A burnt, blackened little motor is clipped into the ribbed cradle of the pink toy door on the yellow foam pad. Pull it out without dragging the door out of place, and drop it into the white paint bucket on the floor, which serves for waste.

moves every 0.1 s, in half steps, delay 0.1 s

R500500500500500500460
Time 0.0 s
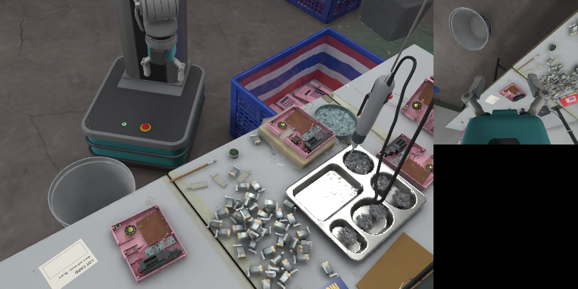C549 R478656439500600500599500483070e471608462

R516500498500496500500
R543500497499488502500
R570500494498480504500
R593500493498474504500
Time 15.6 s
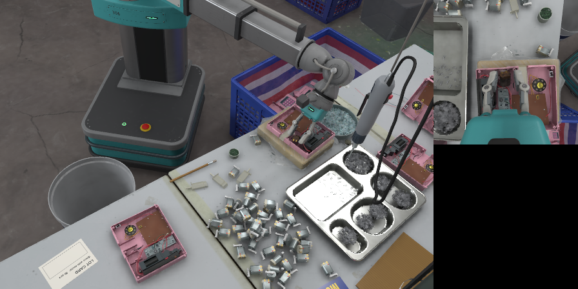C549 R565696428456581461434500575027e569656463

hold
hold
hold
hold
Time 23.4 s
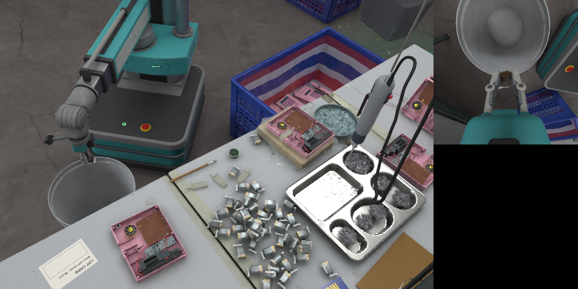C549 R407760454500600500488500599019e412710478

R500556500e499544502
R500556500e499544502
R500556500e499544502
R500558500e499544502
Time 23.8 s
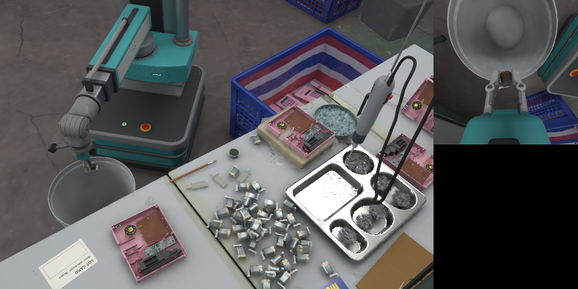C549 R407770454500600500488500599019e412720478

R500558500e499544502
R500558500e499544502
R500556500e499544502
R500554500e499544502
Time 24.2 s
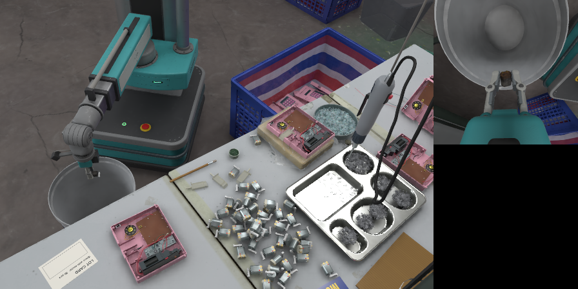C549 R407780454500600500488500599019e412730478

R500548500e499544502
R500540500e499540502
R500528500e499528502
R500514500e499516502
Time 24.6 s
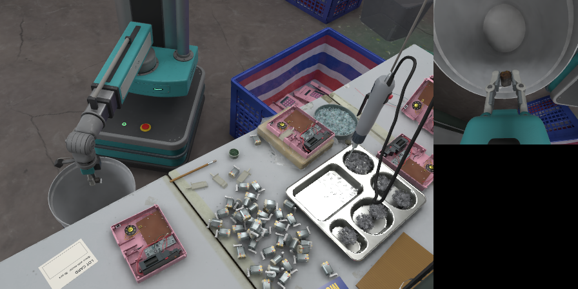C549 R407789454500600500488500599019e412739478

R500506500e499506502
hold
hold
R500500500500500500523
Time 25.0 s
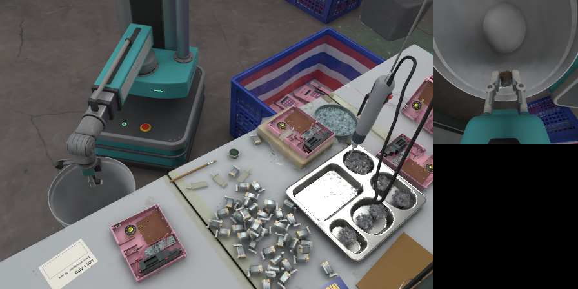C549 R407790454500600500488500599019e412742478

hold
hold
hold
hold
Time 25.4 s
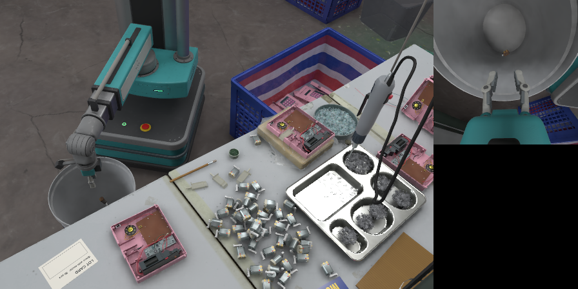C549 R407790454500600500488500599033e412742478

hold
hold
hold
hold
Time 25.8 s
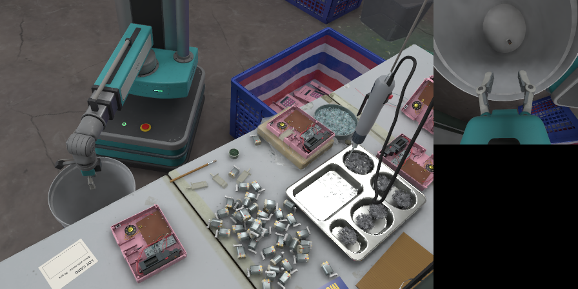C549 R407790454500600500488500599042e412742478

hold
R500492500e499492502
R500476500e499478502
R500460500e499462502
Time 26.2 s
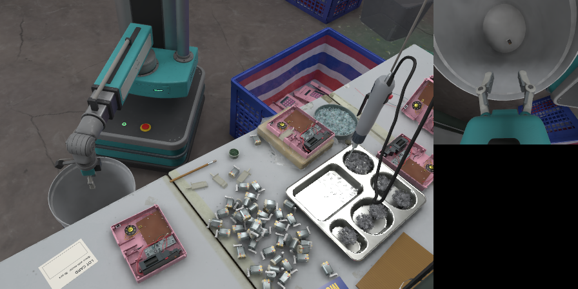C549 R407789454500600500488500599042e412741478

R500450500e499456502
R500446500e499454502
R500450500e499456502
R500460500e499460502
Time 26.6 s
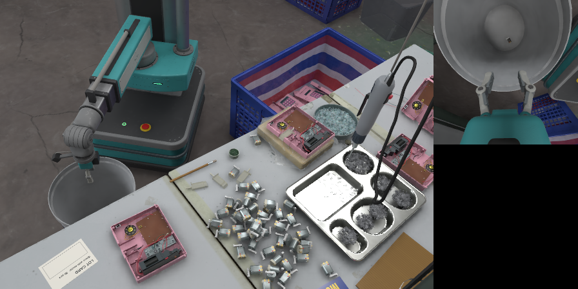C549 R407779454500600500488500599042e412732478

R500478500e499478502
R500494500
hold
hold
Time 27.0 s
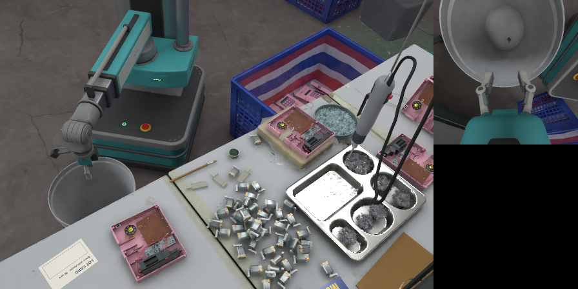C549 R407775454500600500488500599042e412727478

hold
hold
hold
hold
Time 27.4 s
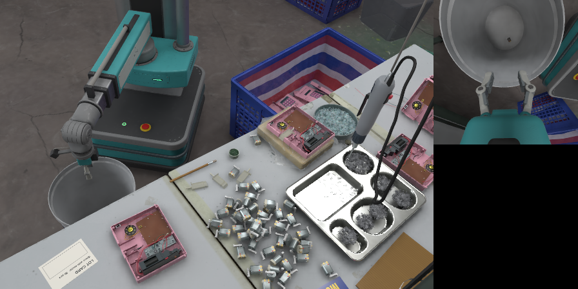C549 R407776454500600500488500599042e412727478

hold
hold
hold
hold
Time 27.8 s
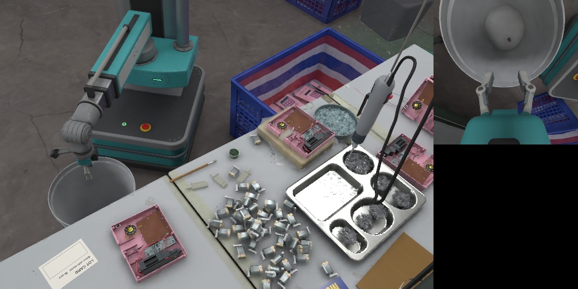C549 R407776454500600500488500599042e412727478

done
